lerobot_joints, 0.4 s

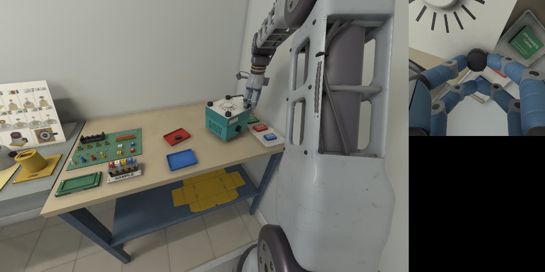R joints 25 32 83 0 65 23, 866 -262 169, 0 0 -100, 66 -75 0, 21, tips 18 -18 146, 18 19 147, -18 5 142, -18 -6 142. Torso joints 319. Base. Head -19 39. Camera 321 162 502, 74 -26 -63, -33 -94 0
{"j1.pos": 25.3, "j2.pos": 31.5, "j3.pos": 83.0, "j4.pos": 0.2, "j5.pos": 65.4, "j6.pos": 23.1, "grip.pos": 17, "thumb_x.pos": 18.0, "thumb_y.pos": -18.2, "thumb_z.pos": 146.2, "index_x.pos": 18.4, "index_y.pos": 18.9, "index_z.pos": 146.5, "middle_x.pos": -18.4, "middle_y.pos": 5.1, "middle_z.pos": 142.3, "ring_x.pos": -18.4, "ring_y.pos": -6.0, "ring_z.pos": 142.4, "t1.pos": 319.1, "forward.pos": 0.0, "left.pos": 0.0, "turn_left.pos": 0.0, "pan.pos": -19.1, "tilt.pos": 38.8}

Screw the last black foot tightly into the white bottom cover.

{"j1.pos": 24.5, "j2.pos": 30.4, "j3.pos": 85.0, "j4.pos": 0.1, "j5.pos": 64.9, "j6.pos": 65.7, "grip.pos": 5, "thumb_x.pos": 18.1, "thumb_y.pos": -0.4, "thumb_z.pos": 138.4, "index_x.pos": 18.4, "index_y.pos": -7.8, "index_z.pos": 134.6, "middle_x.pos": -18.4, "middle_y.pos": -6.3, "middle_z.pos": 136.7, "ring_x.pos": -18.4, "ring_y.pos": 5.5, "ring_z.pos": 136.9, "t1.pos": 319.1, "forward.pos": 0.0, "left.pos": 0.0, "turn_left.pos": 0.0, "pan.pos": -19.2, "tilt.pos": 38.8}
